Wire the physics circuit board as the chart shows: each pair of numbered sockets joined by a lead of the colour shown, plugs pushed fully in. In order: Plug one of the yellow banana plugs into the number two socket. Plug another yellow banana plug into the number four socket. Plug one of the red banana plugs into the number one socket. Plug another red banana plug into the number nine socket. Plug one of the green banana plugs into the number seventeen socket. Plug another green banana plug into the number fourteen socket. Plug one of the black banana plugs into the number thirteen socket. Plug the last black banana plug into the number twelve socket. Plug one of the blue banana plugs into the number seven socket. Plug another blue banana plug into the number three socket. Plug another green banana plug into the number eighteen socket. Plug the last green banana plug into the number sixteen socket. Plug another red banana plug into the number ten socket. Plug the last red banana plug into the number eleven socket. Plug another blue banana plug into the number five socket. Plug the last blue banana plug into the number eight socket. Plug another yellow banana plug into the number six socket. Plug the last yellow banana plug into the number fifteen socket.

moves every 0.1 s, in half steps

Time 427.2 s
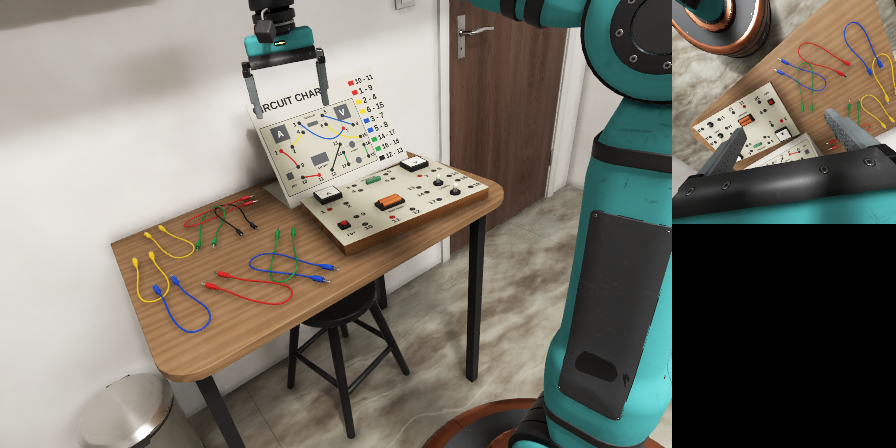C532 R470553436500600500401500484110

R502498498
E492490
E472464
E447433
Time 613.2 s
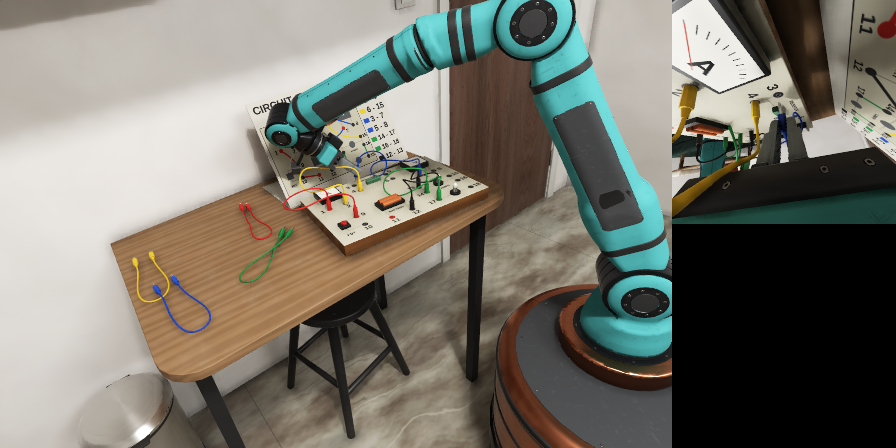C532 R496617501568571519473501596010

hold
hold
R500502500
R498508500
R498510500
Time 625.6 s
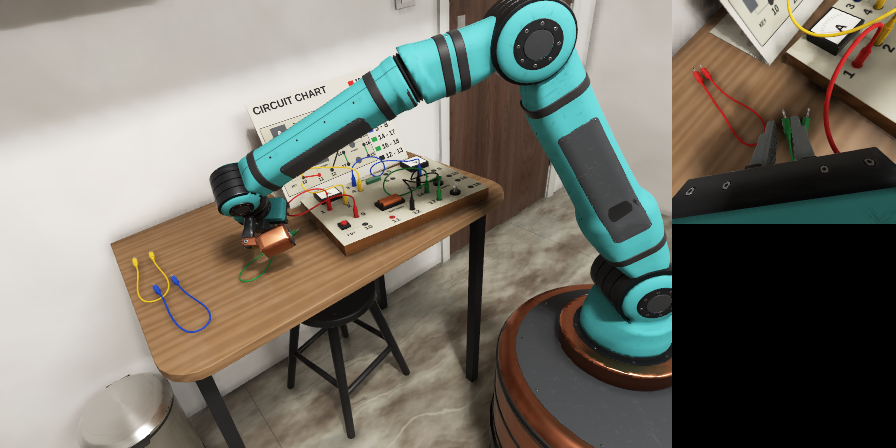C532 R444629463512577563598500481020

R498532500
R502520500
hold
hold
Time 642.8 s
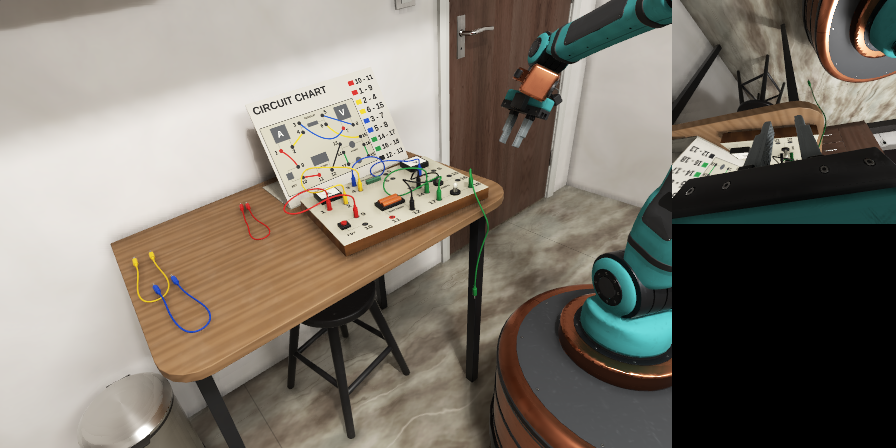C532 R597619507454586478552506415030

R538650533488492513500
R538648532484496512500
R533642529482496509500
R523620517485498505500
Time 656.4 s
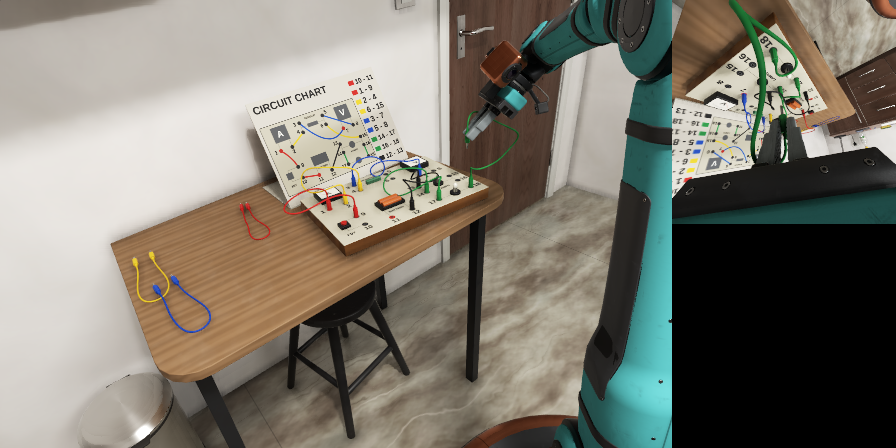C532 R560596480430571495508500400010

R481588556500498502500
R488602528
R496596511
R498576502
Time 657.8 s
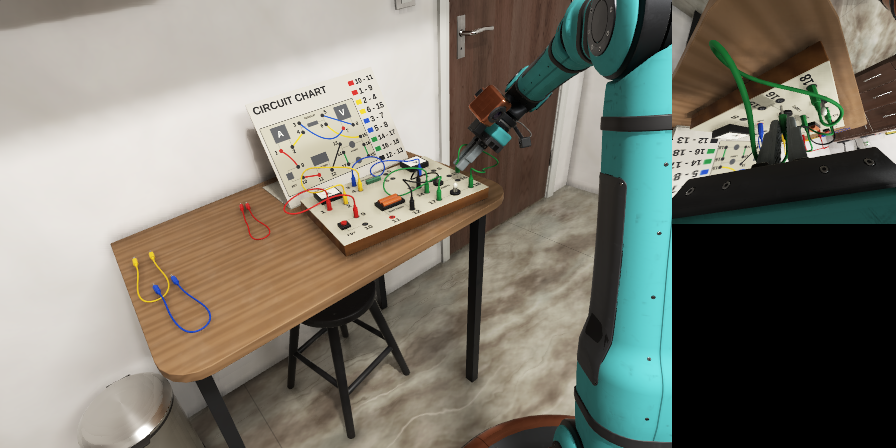C532 R558618488429570494508500400010

R500506498
R500506498
R500506498
R500510498
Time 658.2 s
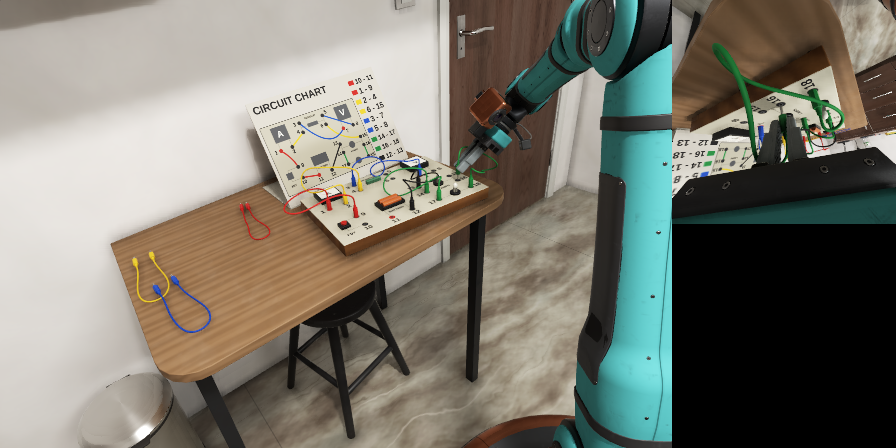C532 R558619488429570494508500400009

hold
R498506498
hold
R500500498
hold
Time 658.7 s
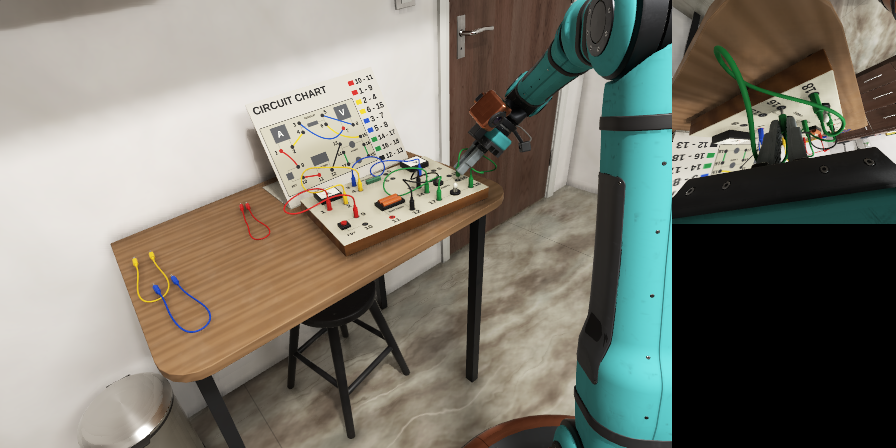C532 R558621488429570494508500400009

hold
R498508498501500496500
R498516498501500494500
R498522498501500494500
R498524498
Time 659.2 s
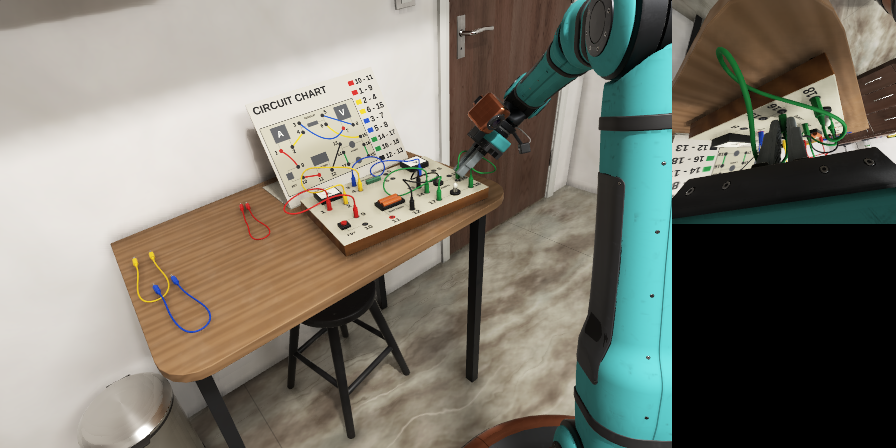C532 R558622488430571494508500400009

R500518498500500500500
R500514498500500502500
R500502498
R500496498500500500500
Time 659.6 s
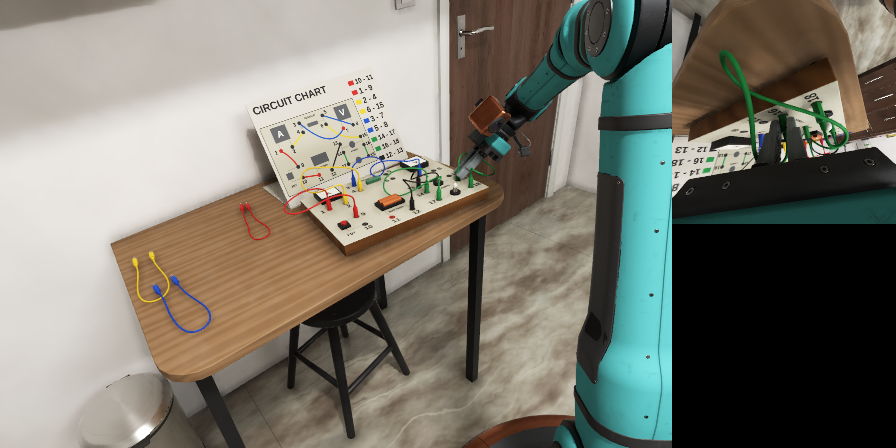C532 R558624488429570494508500400009

hold
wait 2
R500496498500500500510
hold
hold
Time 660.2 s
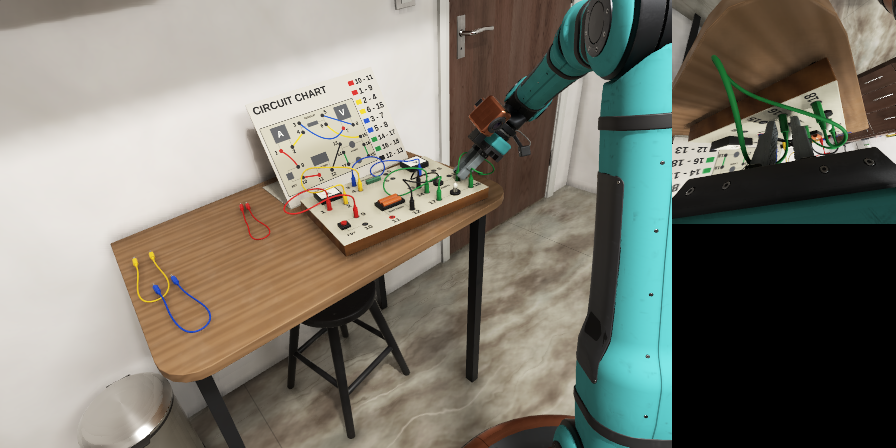C532 R558624488429570494509500400019

hold
R508484499
R526462500
R543430501
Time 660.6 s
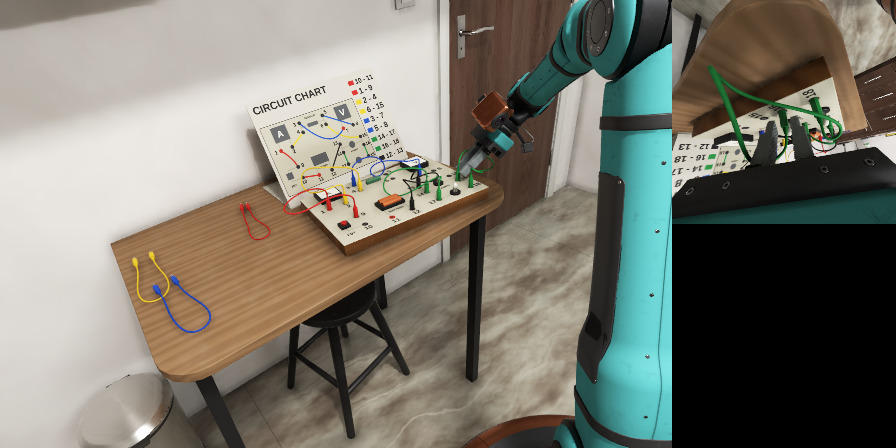C532 R561620488429570494508500400019

R553400504
R549376502502500498500
R535366501503498491500
R520362499501498484500
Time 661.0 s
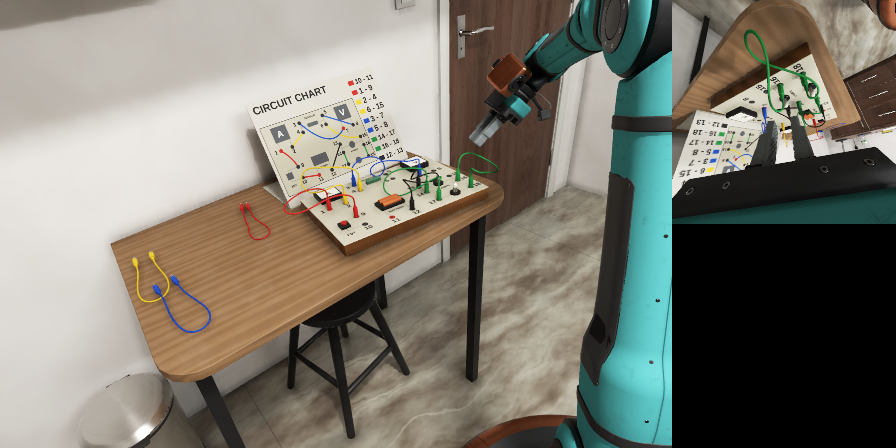C532 R568600488431572494509501400019

R508358499500498474500
R502368498499500472500
R500388498502502475500
R500422498503502485500
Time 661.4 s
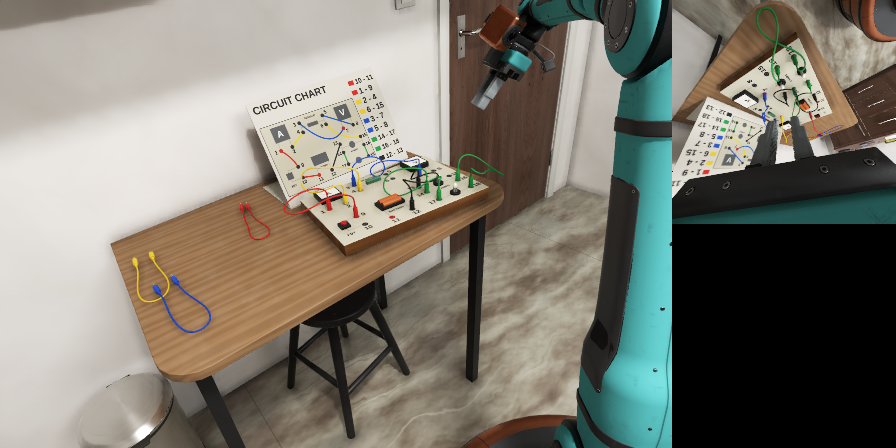C532 R569581489442581494509499400019

R498456498
R498484498502500498500
hold
hold
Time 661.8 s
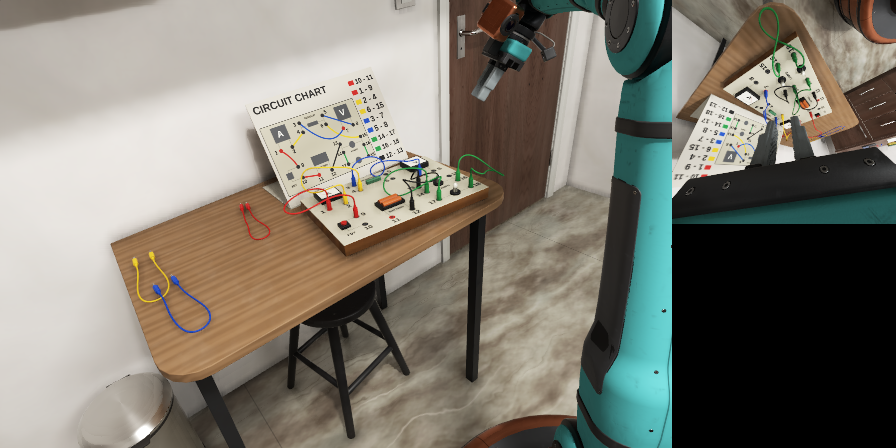C532 R569576489444583495508500400019

R467498501503494495510
R433498505508486492500
R391498508513476487500
R363498510520468481500
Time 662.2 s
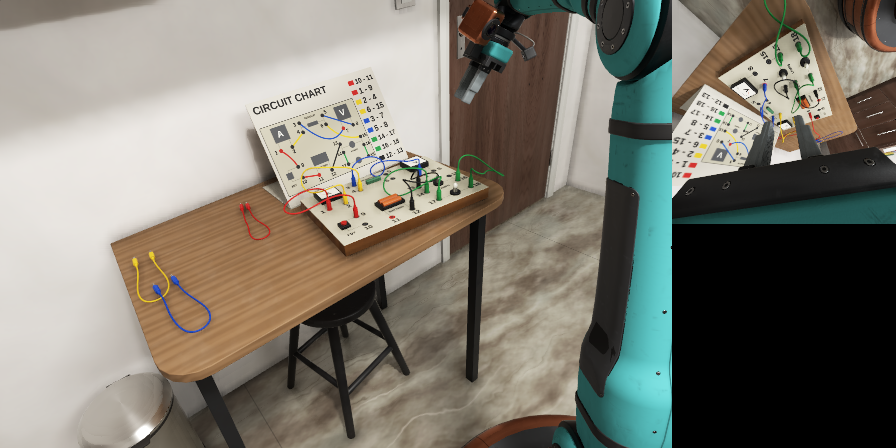C532 R557577490449586495518504402029

R345498514526464478500
R339498514532462477500
R336498514535460477500
R335498513537458477500
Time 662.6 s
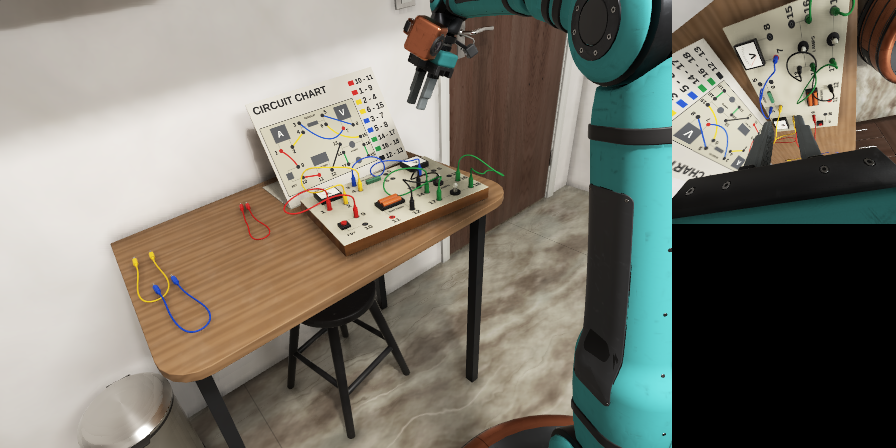C532 R531577493463593501540517410029

R334498516540456476500
R336500516543454474500
R335498517546454476500
R333498516546454475500
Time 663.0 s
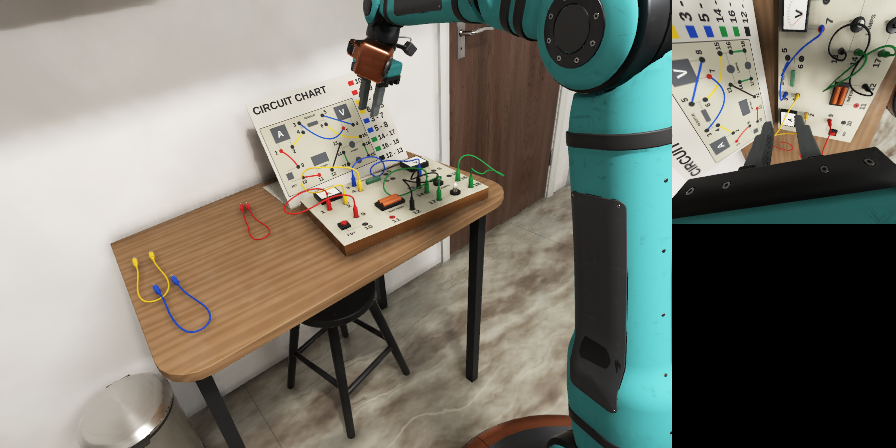C532 R503577496475596516566529430029

R332498516547452477500
R334500516549450477500
R333498517549450478500
R332496517549450480500
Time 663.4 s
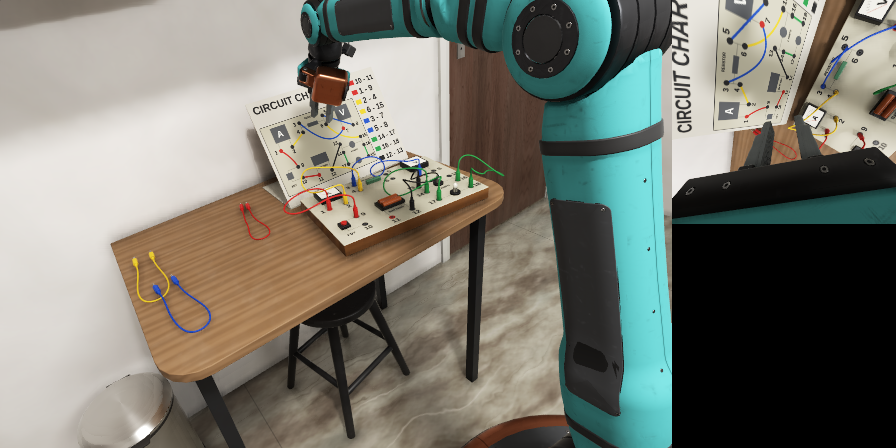C532 R475577499481592535586533461029

R330498516548450480500
R332506517548450481500
R341524516544452481500
R352548514538456481500
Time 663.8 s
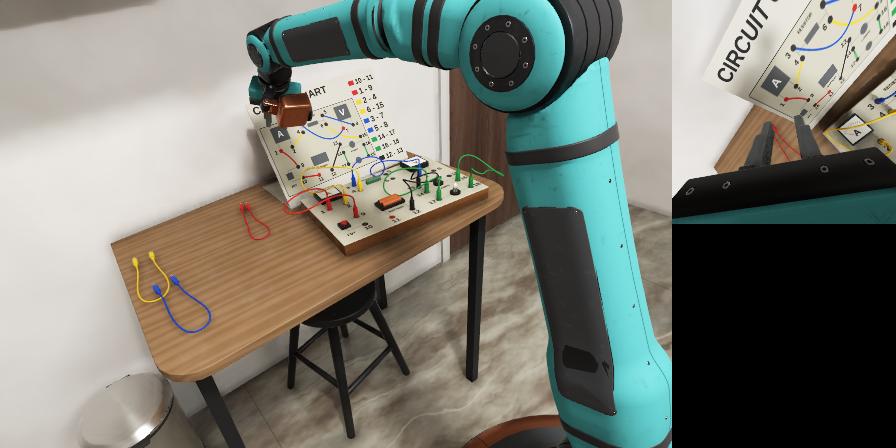C532 R447580502479582553596528495029

R370580513532458479500
R390608511526460477500
R404630511520462475500
R415640509517466476500
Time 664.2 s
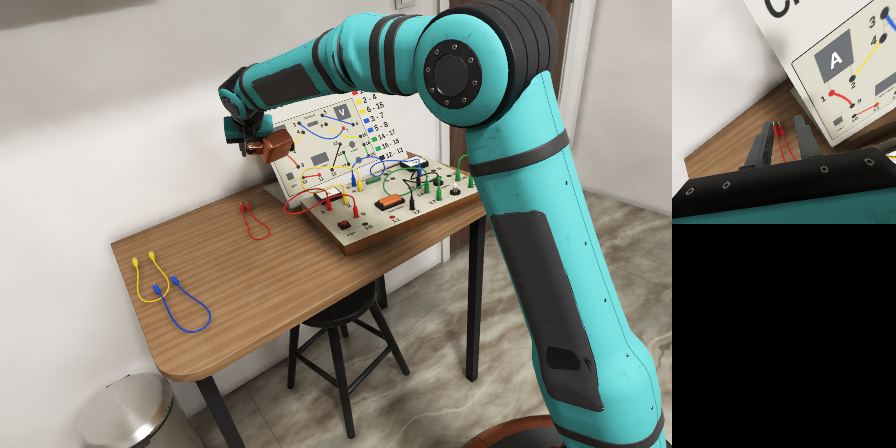C532 R427598504477577559597513521029

R421642508513468478500
R429634506511472481500
R449614503506480485500
R470588500503488492500
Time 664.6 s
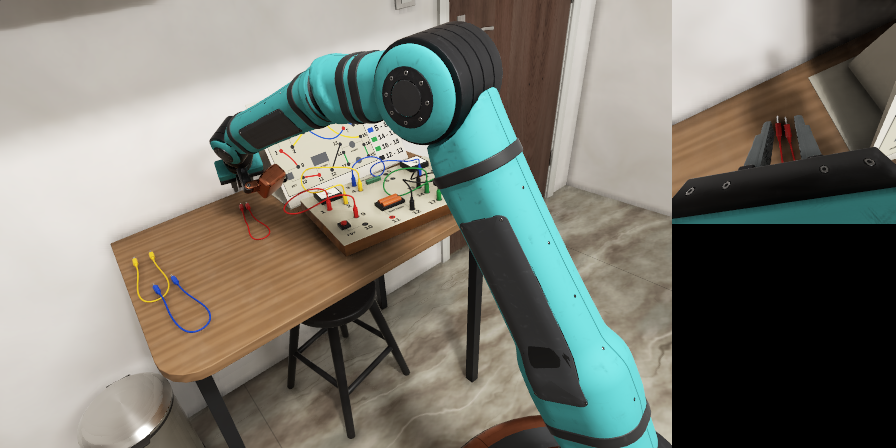C532 R416620505477576560594500535029

R490552500
R498524499
hold
hold
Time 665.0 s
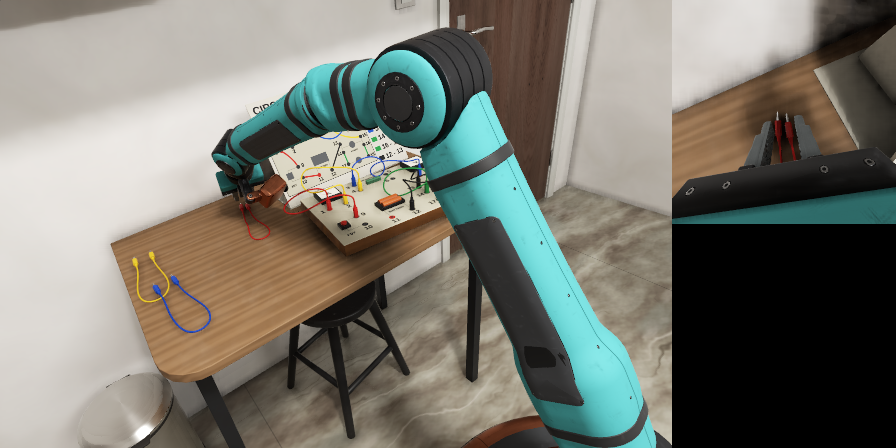C532 R415626505476576560593500537029

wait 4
R504494498
hold
hold
R504496498
hold
R503496500
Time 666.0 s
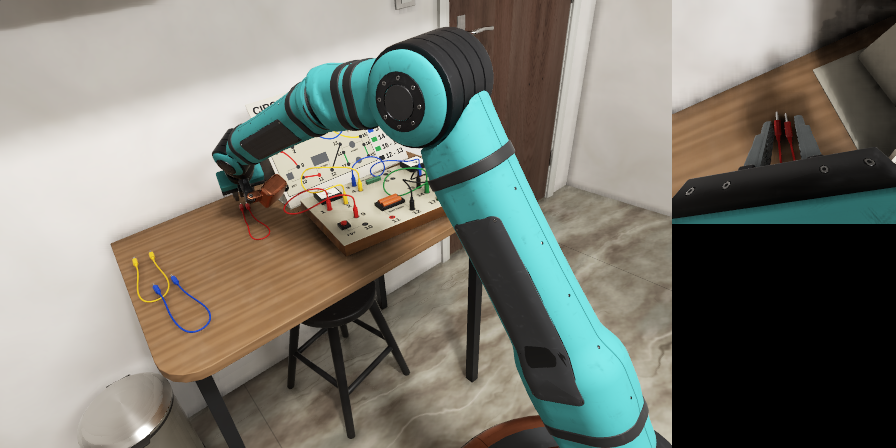C532 R415625505476576560593500537029

hold
R500500510500500500484
R497506528500502500500
R495512541500504500500
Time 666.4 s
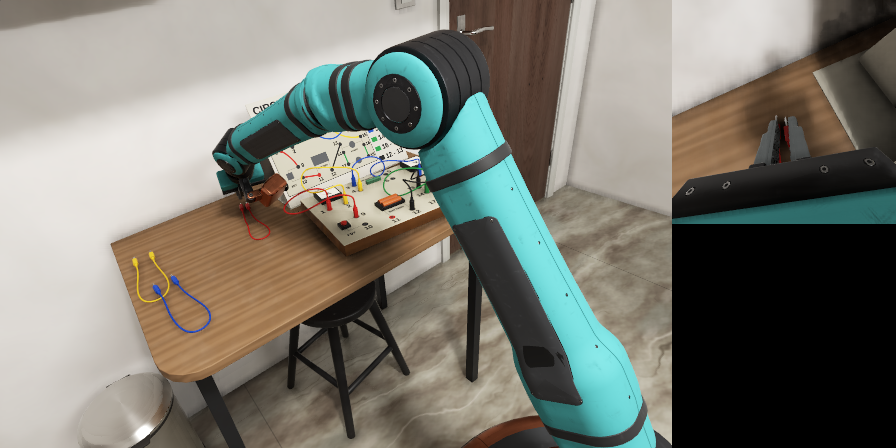C532 R415626508477577560593500536013

R495518544
R497520535500504500500
R500524520
R500522507
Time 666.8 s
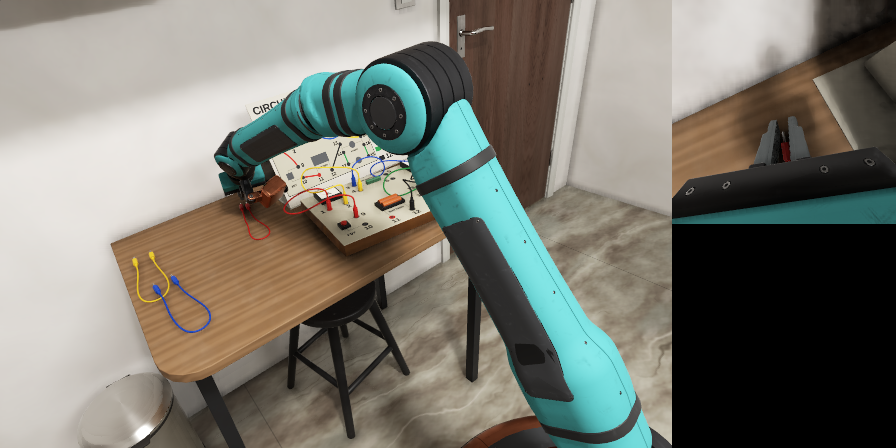C532 R414630513478577560594500534013

R503520500
R501514498
R501508498
hold
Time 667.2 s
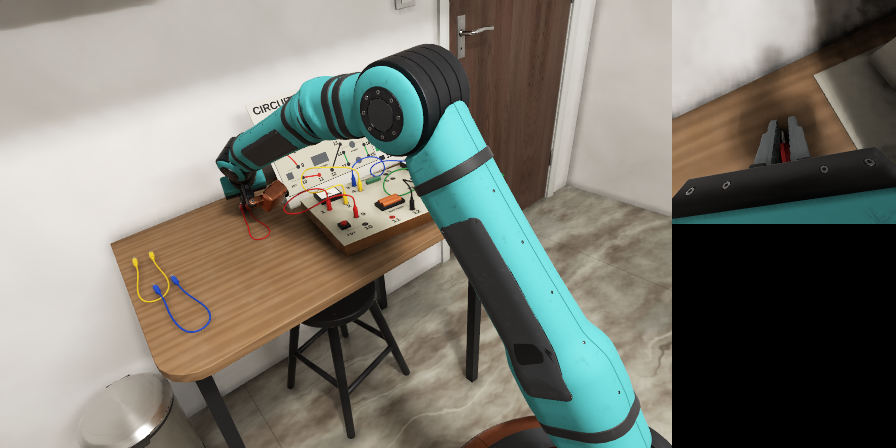C532 R414633513478577560594500534013

hold
R500498497500500500532
R495496494
R491496491
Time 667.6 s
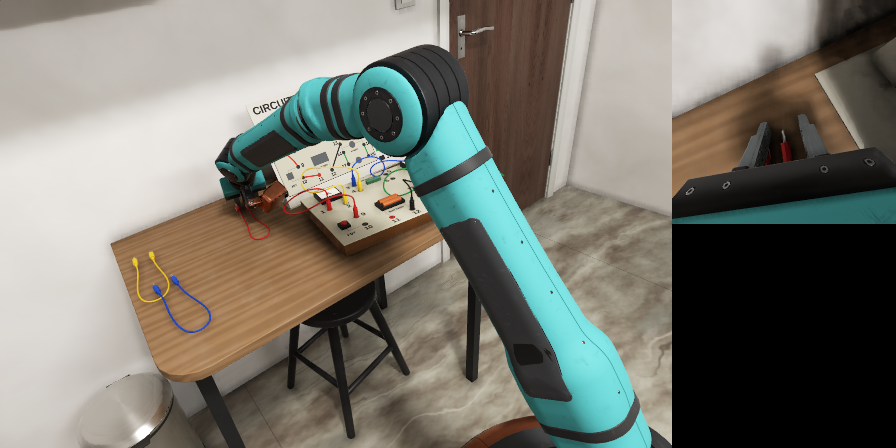C532 R413633513478577560594500534045

R488496489
R492490490
R500480490
R513468482500500500484
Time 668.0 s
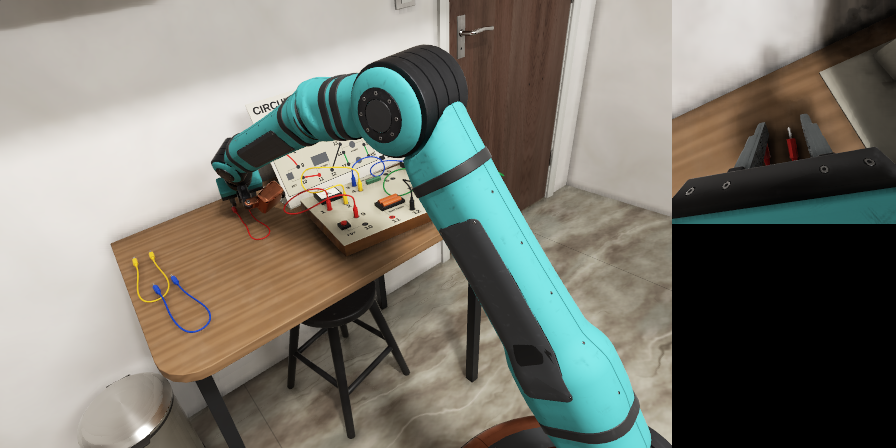C532 R412633512478577560594500534045

R522464464
R525466457
R520474461
R514484473
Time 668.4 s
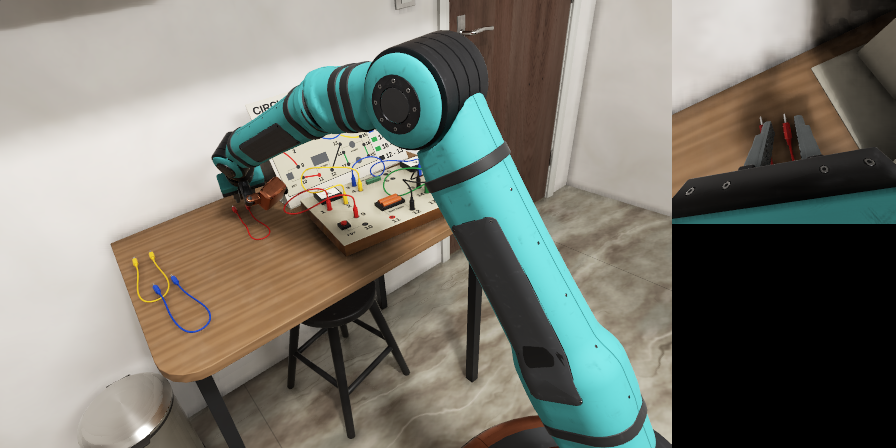C532 R416627505478577560594500534029

hold
hold
hold
hold
R501512498500500500493
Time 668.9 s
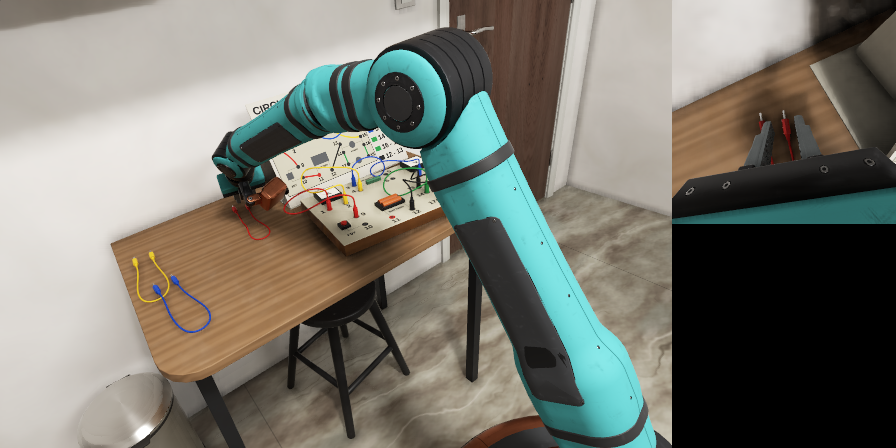C532 R416627504478577560594500534029

R501526498500502500500
R501536498
R501532498
R502518497
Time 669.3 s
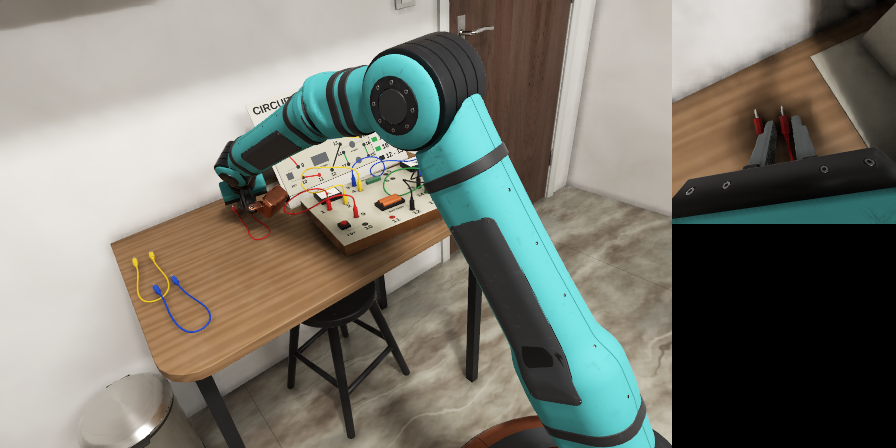C532 R416633504479577560594500533022

hold
hold
R501496498502500501477
hold
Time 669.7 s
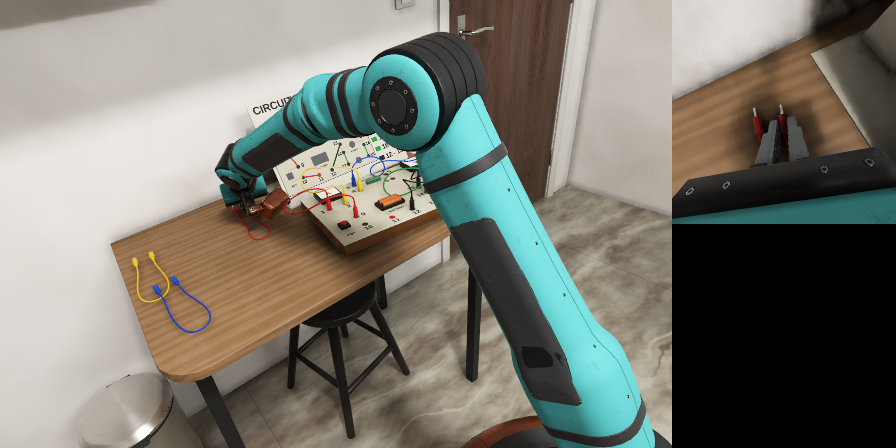C532 R416634504479577561594500533010

hold
hold
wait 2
R501464498499502502500
R502428497501506506500
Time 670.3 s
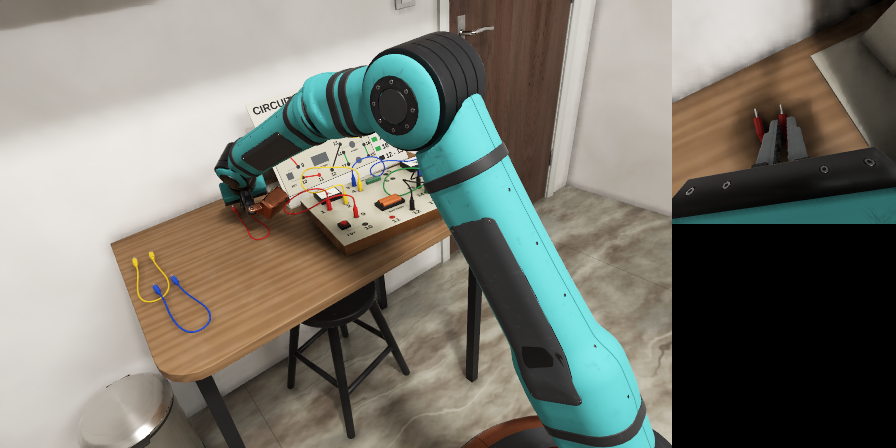C532 R416631504479576561595500533010

R505382489502520518500
R505354482502532533500
R507336476500546546500
R506328473498552554500
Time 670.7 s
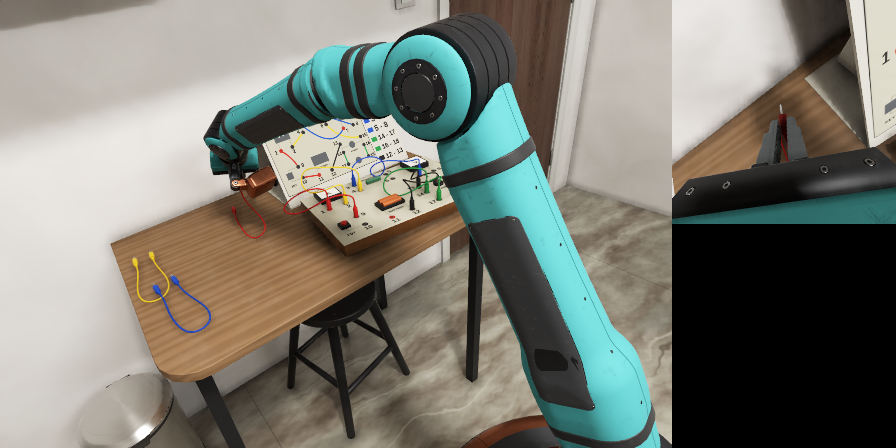C532 R416607501477572566597519514010

R507330471497558560500
R508332472495560565500
R508338470494562569500
R509344464492562571500
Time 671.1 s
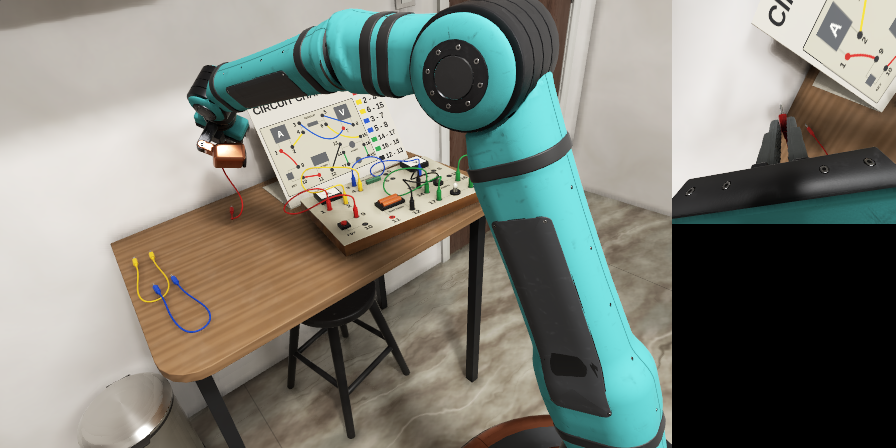C532 R417583497476566571586549484010

R512356452491560572500
R515366438489560573500
R520382417486558573500
R523398399484556574500
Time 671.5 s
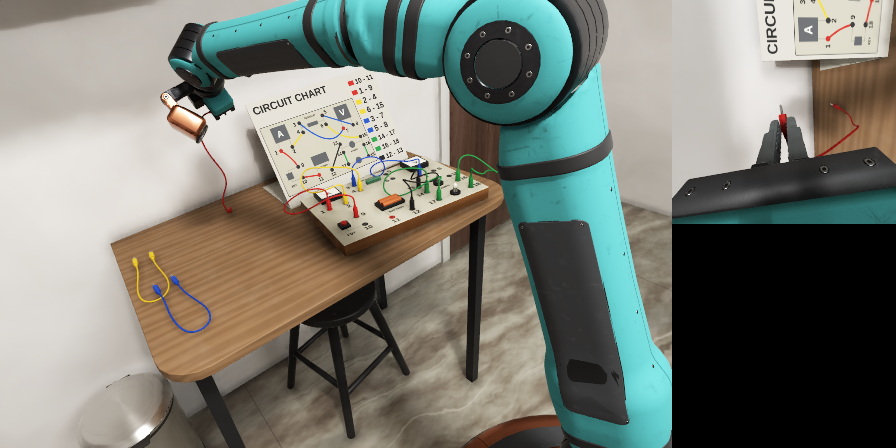C532 R420558486476560576541578452010

R528420380482556573500
R531440367480556574500
R533458355476556572500
R534470350476556572500
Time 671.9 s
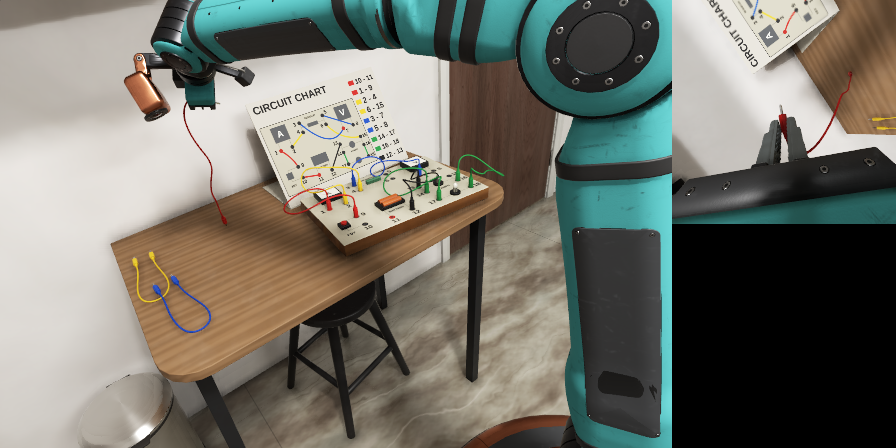C532 R424549463476559577489577438010

R537478344475556572500
R538480342475554572500
R538482338474552574500
R539486336476550573500
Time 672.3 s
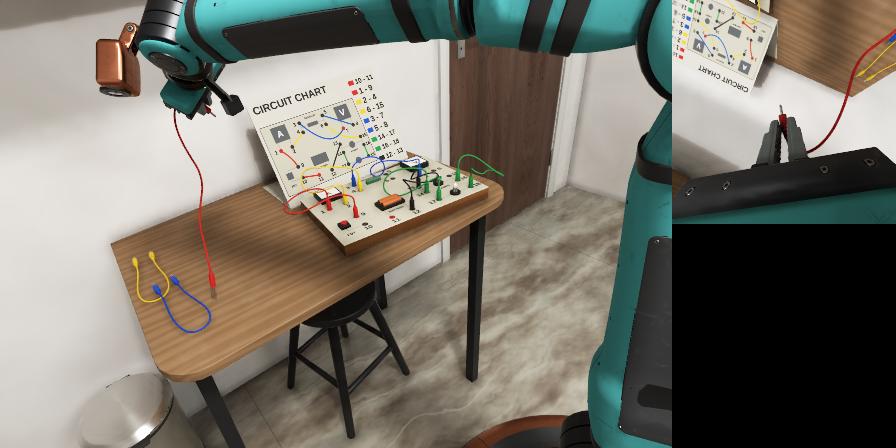C532 R430546437475559577440553440010

R541498345476546565500
R539514358479540555500
R537538394481536544500
R536560433483534532500
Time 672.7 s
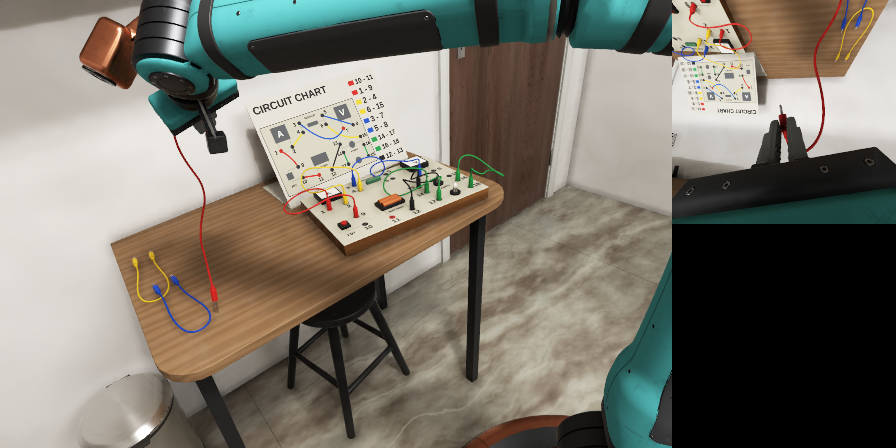C532 R437549415474560576415523453010

R545576478485538524500
R561582516485546522500
R590574548488554525500
R615562572491558526500
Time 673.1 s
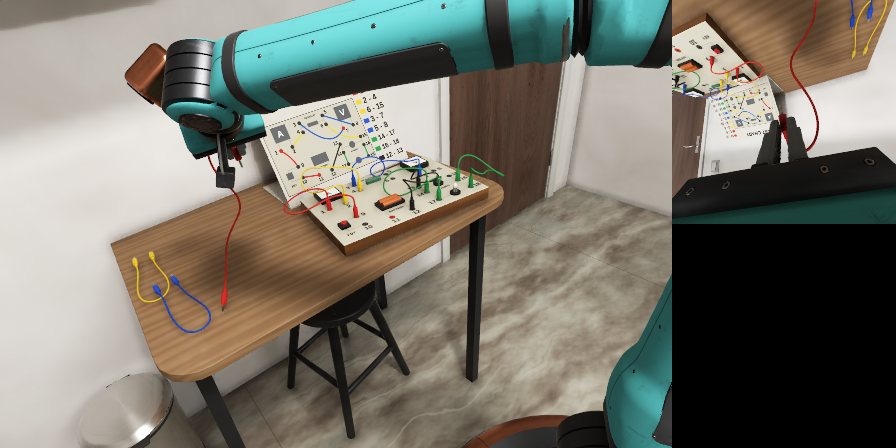C532 R447563418486563576403507476010

R632552581494544518500
R637552586
R633564585
R625580581
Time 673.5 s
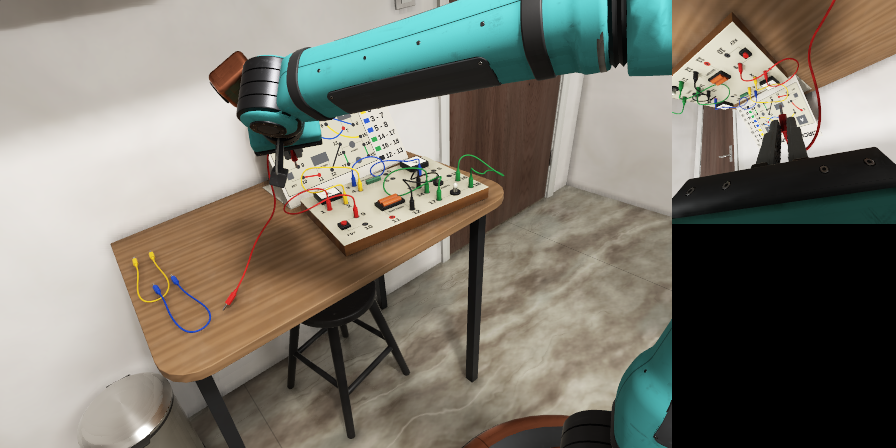C532 R467571431493564576400500491010

R615598574
R608610568
R599620561
R590628556
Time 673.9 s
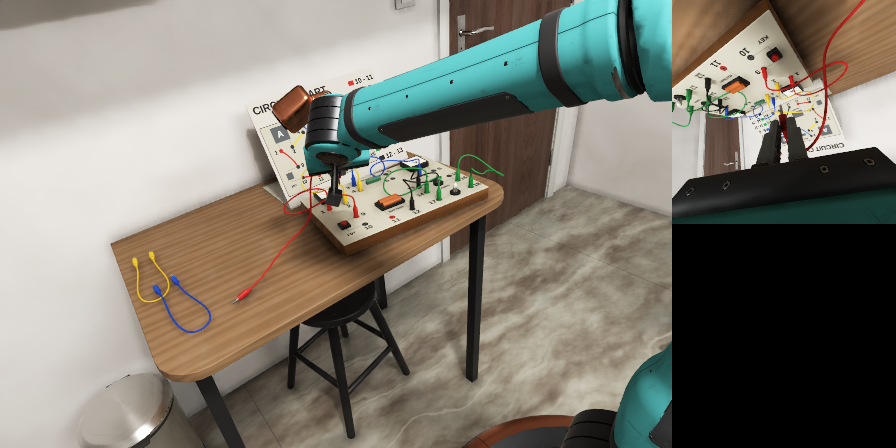C532 R485589443493564577400500491010

R573630545
R553626531
R530608516
R515584506500500500500
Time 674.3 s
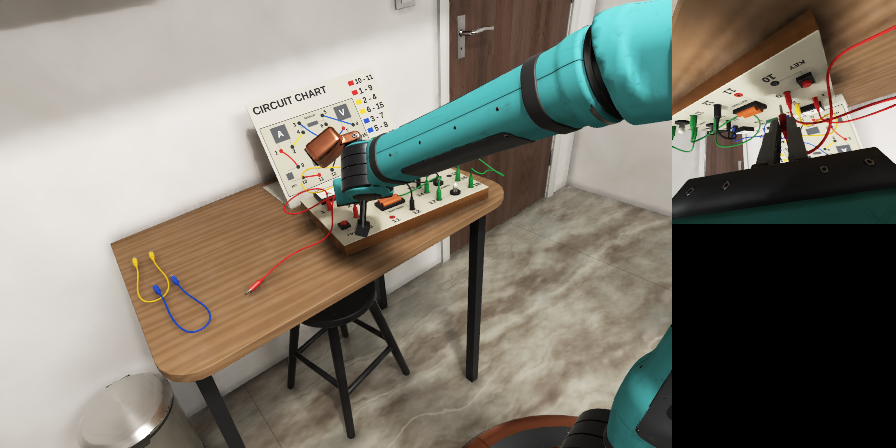C532 R495612450493564577400500491010

R506550501
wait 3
R500498498
hold
R500500498
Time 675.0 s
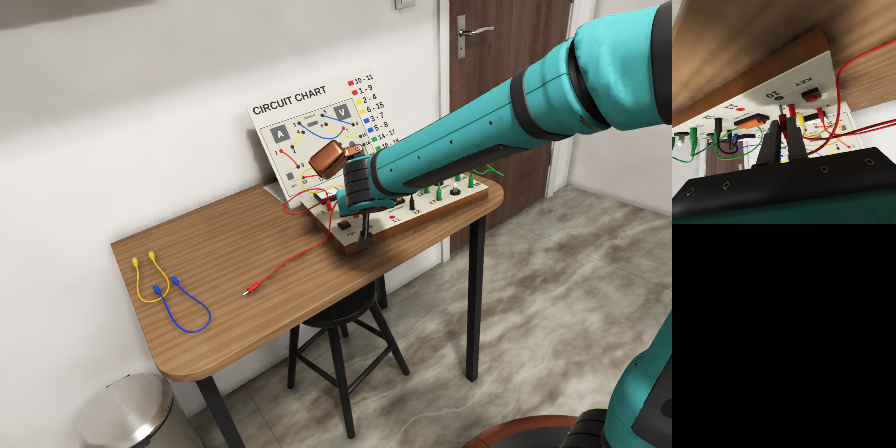C532 R496617450493564577400500491010

R502506498
R502510500
R502510500
R502510500
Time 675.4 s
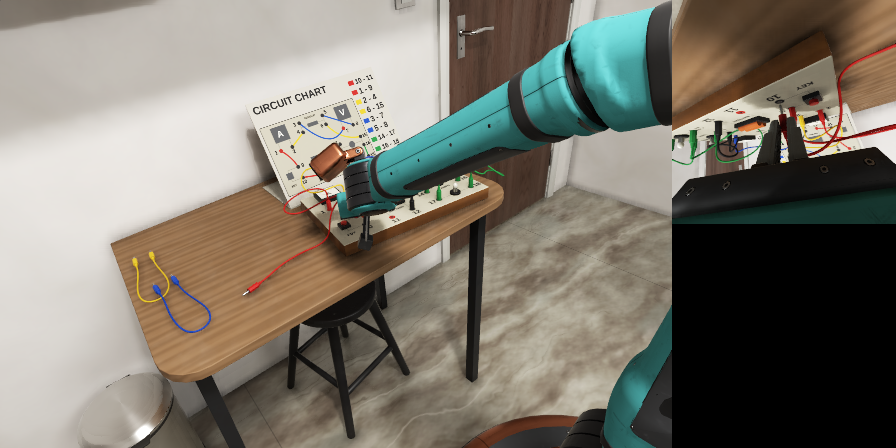C532 R496619450493564577400500491010

R500510498
R500514498
R500518498496500501500
R502524500494500499500
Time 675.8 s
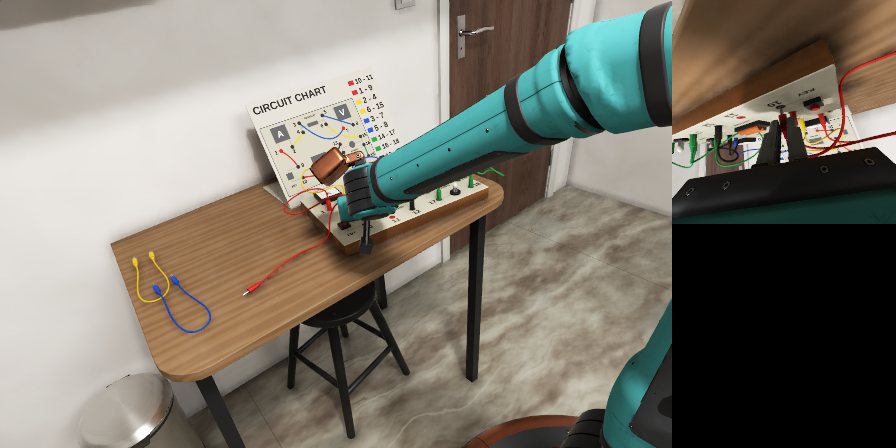C532 R496621450493564577400500491010

R502526500494500499500
R502522500
R500518498502500500500
R500512498502500502500
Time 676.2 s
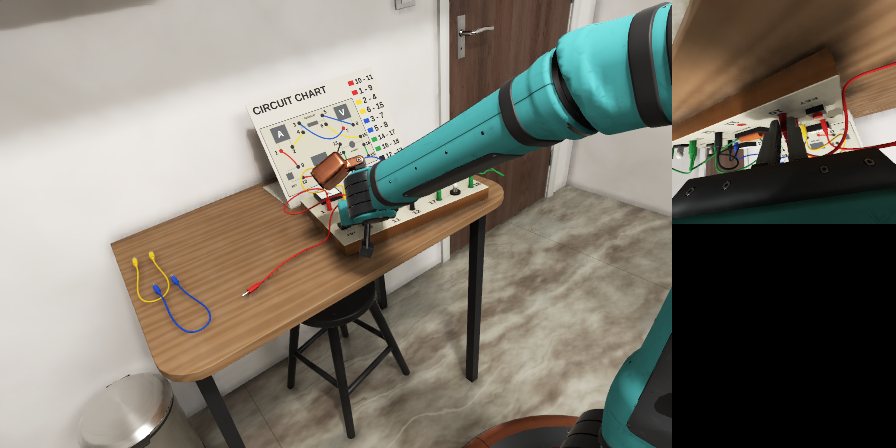C532 R496623450494565576400501491010

R500500498502500502500
R500496500
hold
hold
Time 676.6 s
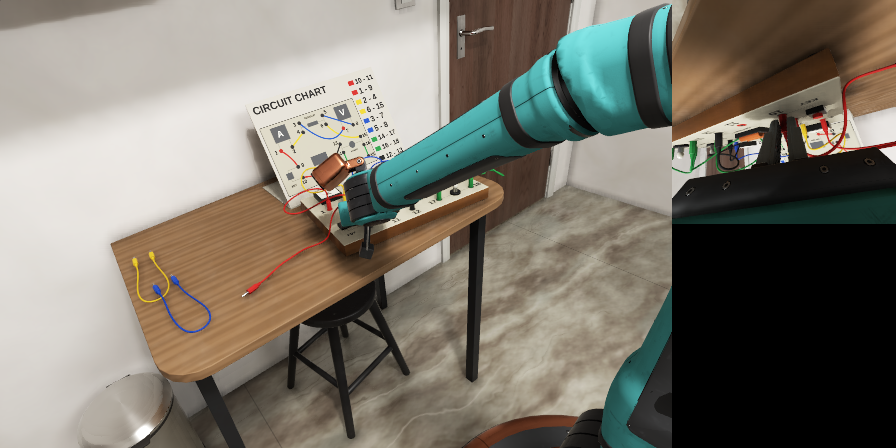C532 R496623450494564576400500491010

hold
R500496498502500500510
hold
R502496498
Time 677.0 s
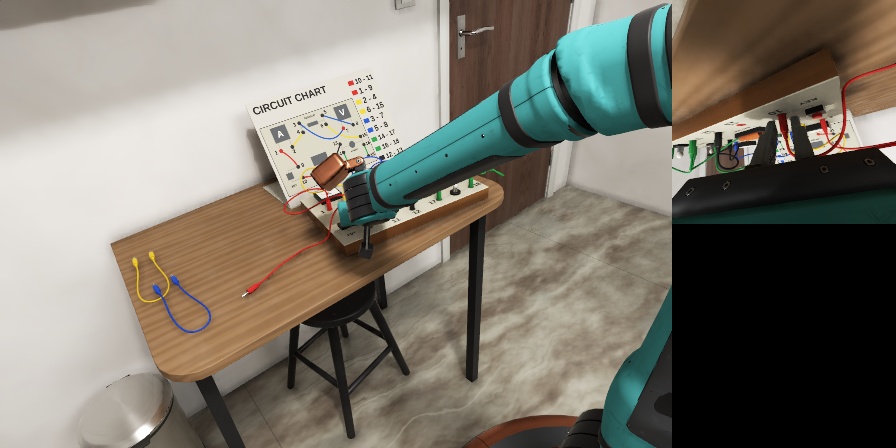C532 R496623450494564577400501491020

hold
R502486488
R504466469
R501436451
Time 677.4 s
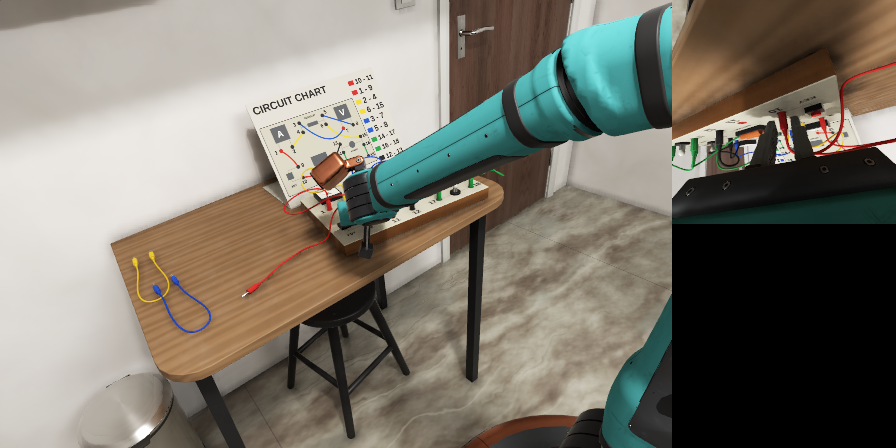C532 R496621448494564577400501491020

R495410438
R481390440494502499500
R464378449483508494500
R456380462464512491500
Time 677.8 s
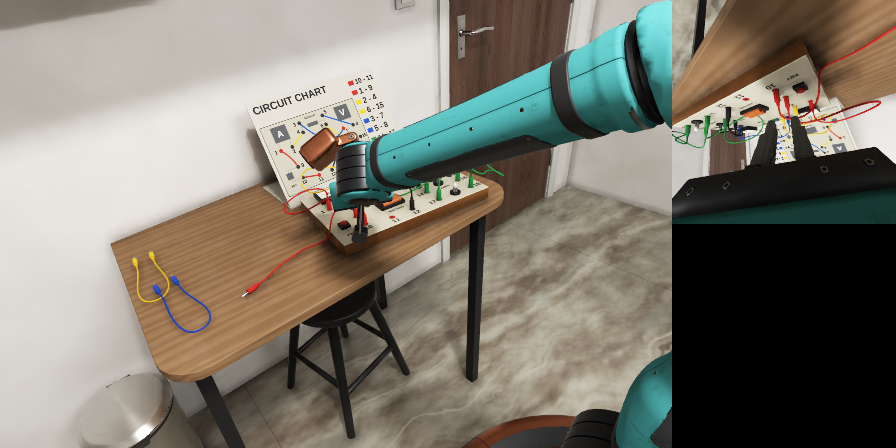C532 R493605439496566575400501493020

R451392472443514487500
R452406478428510489500
R453414480417502494500
R455420482422494503500
